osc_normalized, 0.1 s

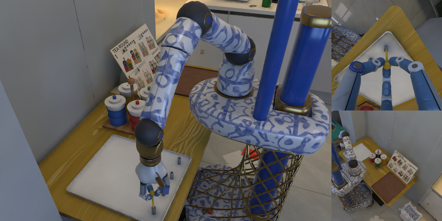R 206 506 847, 1 1 -100, 95 32 1, 10, tips 0 -13 146, 12 7 146, -11 6 147. Base. Camera -36 970 1558, 30 -74 -60, -93 -37 -1

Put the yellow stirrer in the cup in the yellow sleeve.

[0.033, -0.021, 0.053, 0.000, 0.000, 0.000, 1.00, 0.000, 0.000, 0.000, 0.000, 0.000, 0.000, 0.000, 0.000, 0.000, 0.000, 0.000, 0.000]
